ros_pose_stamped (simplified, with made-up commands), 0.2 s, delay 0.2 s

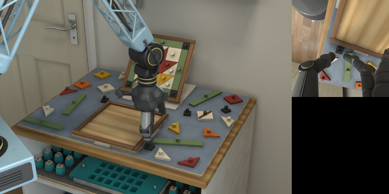R 577 -66 76, 1 0 -100, 70 71 0, 21, tips 0 -26 176, 30 122 159, 0 18 177, -30 122 159. Base. Camera -130 -1101 864, 49 73 -47, 82 -57 -2
pose: {position: {x: 0.5768, y: -0.0658, z: 0.0758}, orientation: {x: 0.380, y: 0.925, z: -0.001, w: 0.003}}
gripper: {position: 0.0213}
thumb: {thumb_x: 0.0000, thumb_y: -0.0264, thumb_z: 0.1759}
index: {index_x: 0.0303, index_y: 0.1222, index_z: 0.1592}
middle: {middle_x: 0.0000, middle_y: 0.0182, middle_z: 0.1774}
ring: {ring_x: -0.0303, ring_y: 0.1222, ring_z: 0.1592}
base: {forward: 0.0000, left: 0.0000, turn_left: 0.000}

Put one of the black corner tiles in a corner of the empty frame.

pose: {position: {x: 0.5766, y: -0.0658, z: 0.0759}, orientation: {x: 0.380, y: 0.925, z: 0.000, w: 0.003}}
gripper: {position: 0.0192}
thumb: {thumb_x: 0.0000, thumb_y: -0.0227, thumb_z: 0.1758}
index: {index_x: 0.0303, index_y: 0.1222, index_z: 0.1588}
middle: {middle_x: 0.0000, middle_y: 0.0204, middle_z: 0.1785}
ring: {ring_x: -0.0303, ring_y: 0.1222, ring_z: 0.1588}
base: {forward: 0.0001, left: 0.0000, turn_left: 0.000}
